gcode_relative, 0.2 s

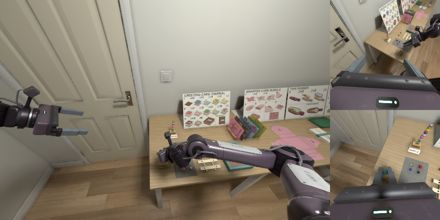R 475 -48 165, 60 26 -76, 40 -92 0, 14. L 497 277 419, 39 -68 -62, -88 -47 -5, 110. Base. Camera 140 -10 735, 77 -11 -63, -14 -99 0

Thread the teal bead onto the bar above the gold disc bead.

T1 G91 G1 X0.3 Y0.2 Z-1.7 A0.0 B-0.3 C0.3 S0.0
